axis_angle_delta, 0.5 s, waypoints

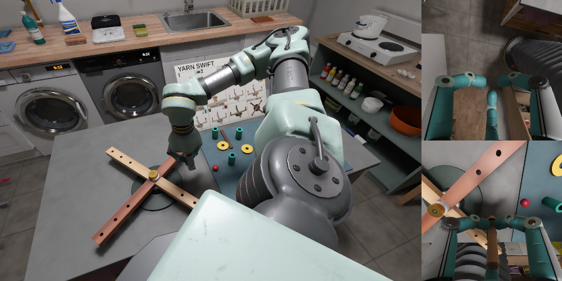R 320 -378 109, 0 -1 -100, -94 -34 1, 7, tips 0 -11 132, 11 6 132, -10 6 132. L 382 318 295, 0 0 -100, 3 -100 0, 22, tips 0 19 133, 17 -10 133, -16 -9 133. Base. Head -61 47. Camera 64 -70 634, 33 -59 -73, -87 -49 0

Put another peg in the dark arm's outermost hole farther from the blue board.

right position: 7.1 20.0 0.4; rotation: 0.97 -0.21 -0.09 0.3; gripper: 0.0; thumb: 0.0 0.9 -0.5; index: -1.2 -0.7 -0.8; middle: 1.2 -0.6 -0.8
left position: 0.0 0.1 0.0; gripper: 2.2; thumb: 0.0 0.1 0.0; index: 0.0 0.0 0.0; middle: 0.0 -0.1 0.0
base: 0.0 0.0 0.0
